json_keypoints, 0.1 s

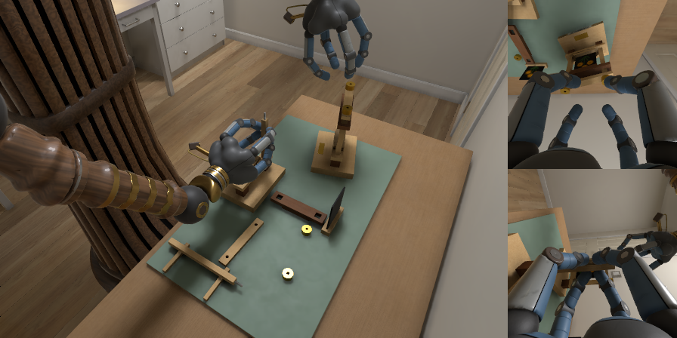R 462 44 164, 19 98 -1, 75 -14 64, 22, tips 0 -21 177, 18 -6 176, -3 20 177, -20 5 176. L 604 220 289, 37 -2 -93, -54 81 -23, 63, tips 0 41 179, 41 0 178, 0 -41 179, -41 -1 179. Base. Camera 714 -577 720, -29 64 -72, 92 40 -2
{"right": {"points": [439.2, -74.3, 164.4, 446.1, 46.5, 150.4, 477.4, 40.6, 177.1], "thumb": [0.0, -21.2, 176.6], "index": [18.3, -5.5, 175.9], "middle": [-2.7, 19.9, 177.0], "ring": [-19.9, 5.0, 176.5]}, "left": {"points": [559.6, 222.1, 400.7, 581.2, 253.3, 279.5, 626.3, 186.3, 298.8], "thumb": [0.0, 41.4, 178.8], "index": [41.2, 0.4, 178.5], "middle": [-0.4, -41.2, 178.8], "ring": [-41.4, -0.6, 178.8]}, "base": [0.0, 0.0, 0.000]}

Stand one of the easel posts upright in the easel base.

{"right": {"points": [439.2, -74.2, 164.7, 439.0, 47.9, 144.6, 484.2, 39.5, 183.3], "thumb": [0.0, -29.9, 178.1], "index": [30.8, -0.8, 178.9], "middle": [-0.6, 29.1, 177.9], "ring": [-30.8, 0.3, 178.5]}, "left": {"points": [559.4, 222.0, 400.8, 581.0, 253.3, 279.6, 626.2, 186.2, 298.9], "thumb": [0.0, 41.6, 178.8], "index": [41.9, 0.2, 178.4], "middle": [-1.0, -41.6, 178.3], "ring": [-42.0, -0.3, 178.8]}, "base": [0.1, 0.0, 0.000]}
